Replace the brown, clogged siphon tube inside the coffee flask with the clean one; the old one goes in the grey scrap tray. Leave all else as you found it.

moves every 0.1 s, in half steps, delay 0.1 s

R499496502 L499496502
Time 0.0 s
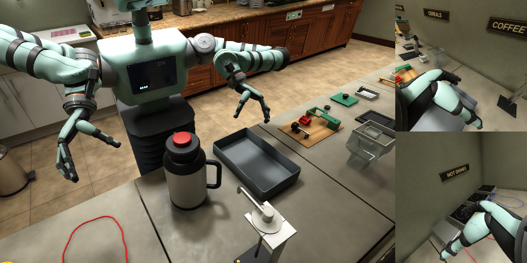C539 R446577327567558453437510423080t513490603i518589604m503590605e365525382 L539601390486566426402482503081t513510603i518411604m503411605e578584466

R499492502 L499492502
R499482502e494502493 L499482502e499470504
R497470505e492496492 L499470502e499448511
R495460505498500499500e494482493 L497460505e495440514
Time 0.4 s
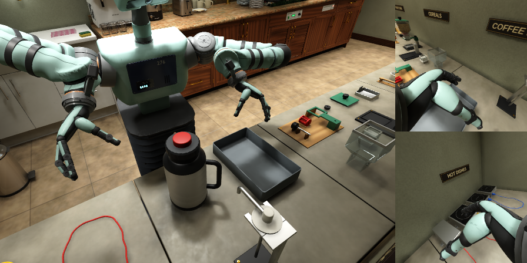C539 R446575327567558453437510423080t513490603i518589604m503590605e364526382 L539598390486566426402482502081t513510603i518411604m503411605e578581466

R497454505e495474495 L495454505e495438512
R499446504e495470497 L497444505498500499500e494432510
R499446502e496470499 L500446502e494436510
R500452500e498468500 L500452500e494444508
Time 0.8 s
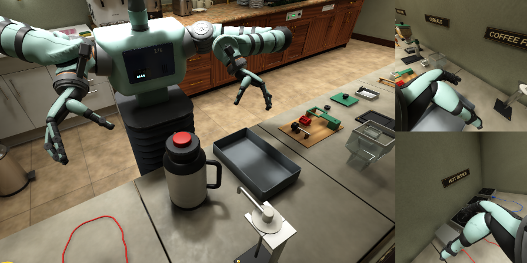C539 R446564328567557452437510423080t513490603i518589604m503590605e362520382 L538587390486565425402482503081t513510603i518411604m503411605e577566469

R500458500e500470500 L498456500e493452506
R500460500e500470498 L499462502e495458505
R499458502e500468500 L500460502e496454507
R499460502e500468500 L500460502e495456505
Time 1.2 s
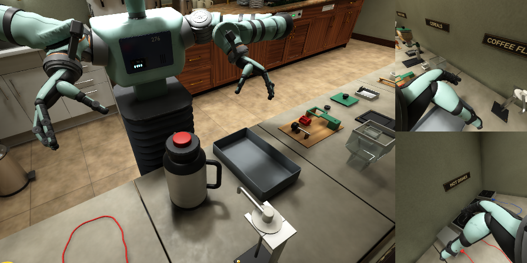C539 R446554327567557452437510423080t513490603i518589604m503590605e362511382 L539577390486565425402482503081t513510603i518411604m503411605e575552472

R499464502e501472498 L499462502e495460503
R499460502e500470498 L499460502e495456503
R498458500e500468498 L498460500e495454503
R500456500e501468498 L498456500e495452503
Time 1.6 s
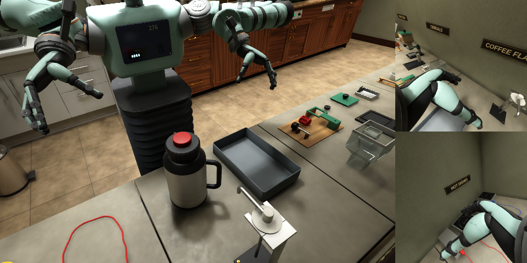C539 R446545327567557452437510423080t513490603i518589604m503590605e361505382 L538569390486565425402482503081t513510603i518411604m503411605e574542473

R500458502e501470498 L499458502502500501500e497452503
R499464502e501472496 L500462502e497458503
R498462500e501472496 L500460502500500500500e497456503
R500458500502500500500e501472496 L499458502e497452503
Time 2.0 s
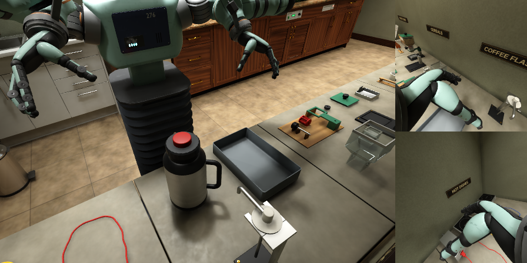C539 R446537327567557452437510423080t513490603i518589604m503590605e361498382 L539560390486566426402482502081t513510603i518411604m503411605e574532474

R500462502e500476494 L499462502e497454503
R499468502e500478492 L498468500e498456500
R498478500e500486492 L498478500e498466500
Re500498494 Le498482500
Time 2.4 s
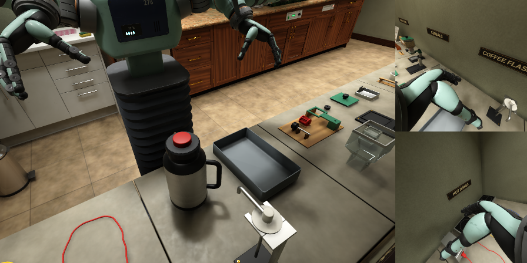C539 R446530327567558453437511423080t513490603i518589604m503590605e361493380 L538554390486566426402482503081t513510603i518411604m503411605e573522474

L500498502
hold
hold
hold
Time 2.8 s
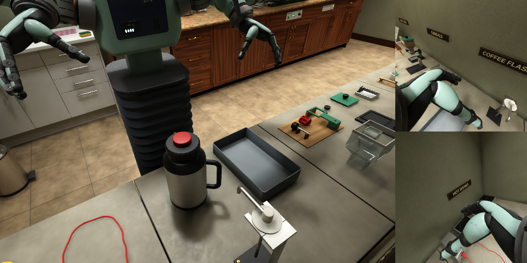C539 R446531327567558453437511423080t513490603i518589604m503590605e361494380 L539554389486566426402482503081t513510603i518411604m503411605e573522474

B500500501
B501504510
B502511524
B503515534
R514494507499500502500 B503514532
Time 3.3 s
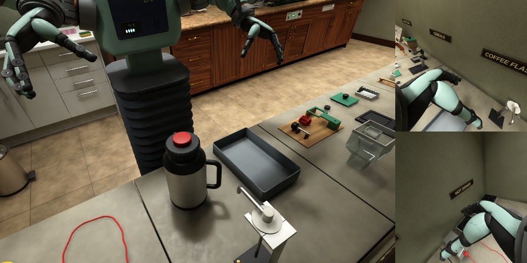C539 R454531327569557456441511420080t513490603i518589604m503590605e371493376 L544553394490566426402482498081t513510603i518411604m503411605e577522483

B502508519
hold
hold
hold
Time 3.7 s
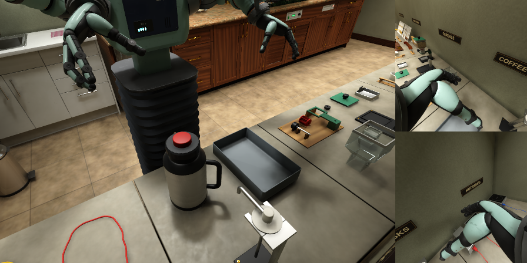C539 R469530330570558459444509417080t513490603i518589604m503590605e375494374 L554554401493566425402481493081t513510603i518411604m503411605e578521488

R487498499
hold
hold
hold
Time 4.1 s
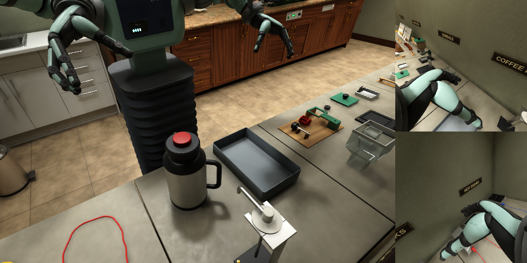C539 R464531329571557459444511418080t513490603i518589604m503590605e376493374 L550553400493566425402482493081t513510603i518411604m503411605e578521488

hold
hold
hold
Re505486505
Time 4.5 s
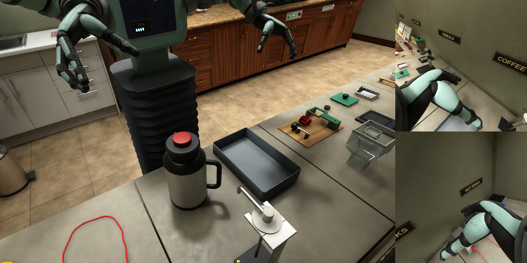C539 R466531330571558459444510418080t513490603i518589604m503590605e376493374 L552554401493566425402482493081t513510603i518411604m503411605e578521488

R498498500e511468512
Re515456517
Re516452521
Re518452522
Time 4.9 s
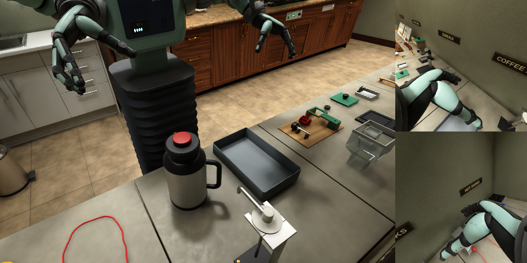C539 R466531329571558459444510417080t513490603i518589604m503590605e377488376 L552554400493566425402482493081t513510603i518411604m503411605e578521488

R499498504504502499500e520458522 L499500502501496504500t500499500
R498502507516514492500e521474511 L496504499502486516500t500492502i500505501m500503500
R501508510530526482500 L492512494502472532500t500499500i500501500m500501500
R506518515549538473500 L489524488505456550500m500501500
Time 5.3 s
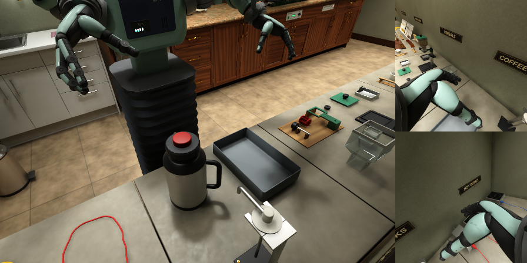C539 R466532330571558459440520423080t513490603i518589604m503590605e382479380 L552555400493566425405473486081t513507604i518414605m503412605e578521485

R507530519561550466500 L484534486506444564500i500498500
R510534524567554462500 L483538482507438568500
R509534527567554462500 L483540482506438571500
R509534529567554462500 L481542484506438571500
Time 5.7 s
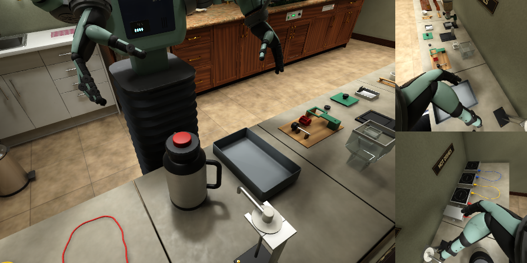C539 R468539334571558459430564468080t513490603i518589604m503590605e385483376 L549563396493566425442436449081t513509603i518412605m503412605e576522477

R510534530567554462500 L481542484506440571500
R509534529569554462500e493538481 L481542484506440571500
R509536527567554462500 L483542484507440568500
R509536527567554464500 L483542482508442570500
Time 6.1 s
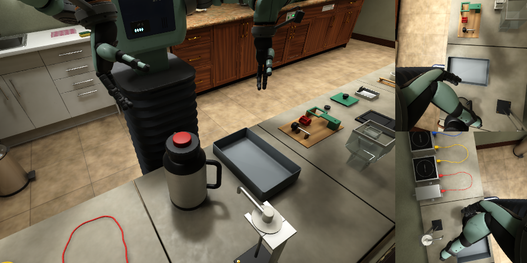C539 R471546339570558459447581525080t513490603i518589604m503590605e385489373 L545572393493566425501425434081t513509603i518412605m503412605e575527475

R509536527570554466500 L483542482507444575500
R511534526571556469500 L483542484509446576500
R511534526572558475500 L485544483514450579500
R511534526572562482500 L485544483517456580500
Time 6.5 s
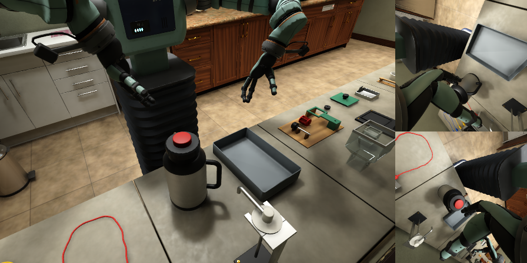C539 R473554345568562461490561578080t513490603i518589604m503590605e381500369 L542582388489567426566450444081t513509603i518412605m503412605e575539477

R511534526571564486500 L487544483519456584500
R513534526570568490500 L487544483526458584500e461596493
R513536526569572495500 L487544481530462583500e441614486
R513534526565574498500e496510499 L485544481535464582500e427612480
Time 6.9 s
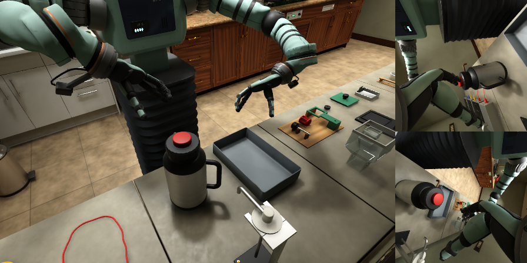C539 R476562350557575466539512592080t513490603i518589604m503590605e378509368 L538592384470566431595511470081t513509603i518412605m503412605e569557477

R513534526561578503500e502494501 L485546481542466582500e417598474
R513534528555582506500e516472500 L485546481547466579500e415580468
R516534529553584507500e544438503 L485546481552468575500e417562468
R516532531550586510500 L485546481558470574500e424546468
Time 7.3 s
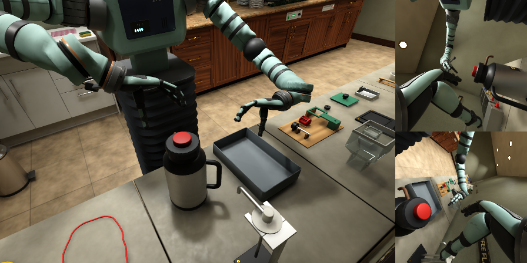C539 R479572356536591479587476542080t513490603i518589604m503590605e382503368 L534604379445560442566574513081t513509603i518412605m503412605e548581470

R515532527543588514500 L485546481564472570500e431536474
R516532523535592516500 L485546481568472565500e449526486
R514534521529594515500e629442529 L484546479571472560500e468520502
R512534522523594517500e604484519 L484542479574472553500
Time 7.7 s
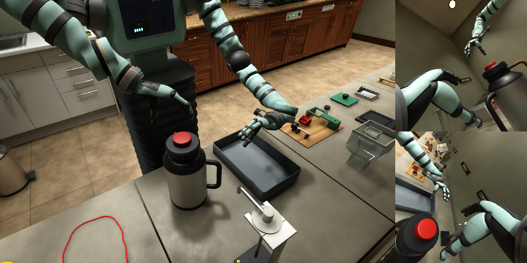C539 R482580362517598492594482470080t513490603i518589604m503590605e408485373 L530614374425550456515577562081t513509603i518412605m503412605e536588467

R510538524519594516500e588518504 L480540478576472548500
R510540522514594513500e574546491 L472536478577470542500
R507540521511590510500e562566484 L468530479575470536500
R504538517506572507500e553562488 L469522483560474526500
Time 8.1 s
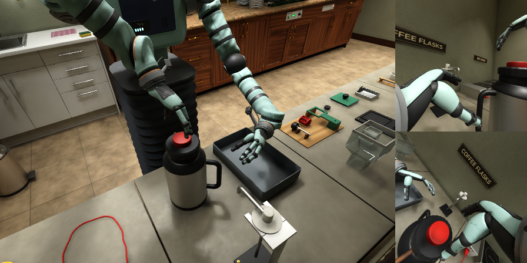C539 R484589366503600498552497414080t513490603i518589604m503590605e424493372 L525624370416543466477529593081t513509603i518412605m503412605e537590472

R503530512503552503500e548540500 L472514489541480516500
R501520506500526502500 L478506493520488507500
R499510504500508500500 L484500496507496502500
R497504503 L492498500
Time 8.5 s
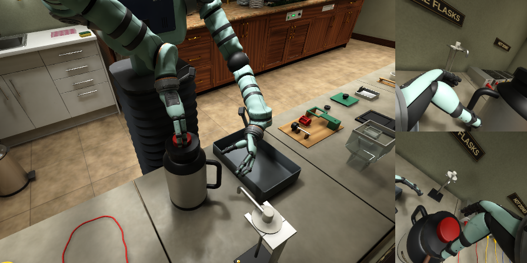C539 R484595367500600500522500403080t513490603i518589604m503590605e430498372 L521627368416542467463501593081t513509603i518412605m503412605e539589473

hold
L498496500
hold
hold
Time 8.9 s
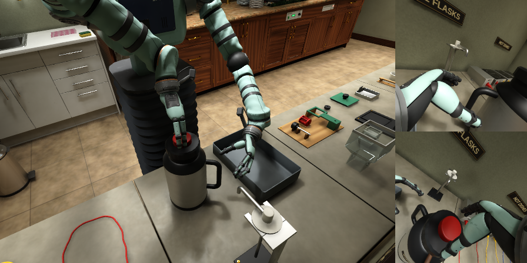C539 R484596368500600500522500402080t513490603i518589604m503590605e431499372 L520628367416542467463500593081t513509603i518412605m503412605e539589473

hold
R499494502 L497494503
L497492503
hold
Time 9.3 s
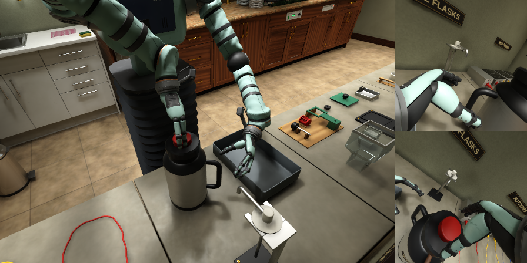C539 R484596368500600500522500402080t513490603i518589604m503590605e430498372 L520627367416542467463500593081t513509603i518412605m503412605e539589473

hold
R499498502 L499498502
hold
R499504502t500505501i500495501m500494500 L491502498t500491501i500506501m500506500
R500516502t500511501i500489501m500489500 L477512491t500485501i500512501m500511500
R502522501498498500500t500511501i500488501m500488500 L463518485500502498500t500485501i500512500m500512500
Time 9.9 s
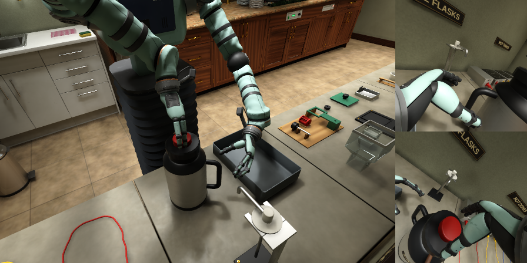C539 R484597368500600500522500402080t513492604i518586605m503587605e431500372 L519628367416542467463500593077t513505604i518416606m503415605e537590472

R502520500t500512500i500488500m500488500 L454522481t500488500i500510499m500512500
R498512500500500500500t500511500i500489500m500488500 L459518484t500488500i500509500m500512500
Rt500512500i500489500m500488500 L471512491t500487500i500512500m500512500
R499498502t500513500i500489500m500488500 L483504496t500487500i500512500m500512500
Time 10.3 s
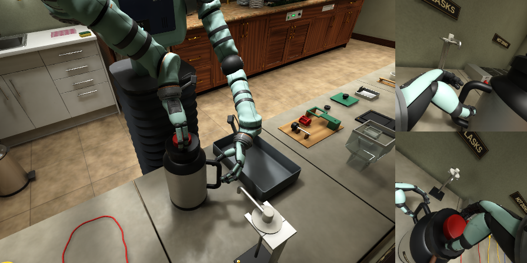C539 R485601368500600500522500403052t513507605i518571606m504571605e433503372 L510633363415542468464500593046t513489605i518430605m504430605e531591467

Rt500507500i500497500m500499500 L492498500t500489500i500512500m500512500
Rt501524496i499486498m500496499 Lt500490500i500512500m500512500
Rt503539488i499475494m500490497 Lt500497499i500504499m500502499
R499502502t504543485i499472492m500487496 Lt502483494i500512496m500506497
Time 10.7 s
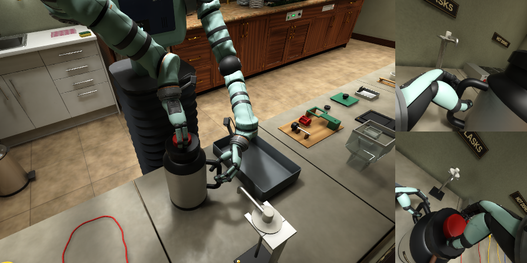C539 R485601368500600500522500403047t513509605i518569606m503568606e433503372 L509634363416543468464500593021t513477605i518443606m504443606e530591467

R499510502t505544483i500469491m501484495e499518494 Lt500498500i500503500m500504500
R498514500e493528489 L499498502t501489497i500508498m500505499
R498518499i500468491e491532488 Lt502481491i499514495m500508498
R498520499500490500500t504544483i499469491e486528487 L501498498t499504501i500498501m500499501
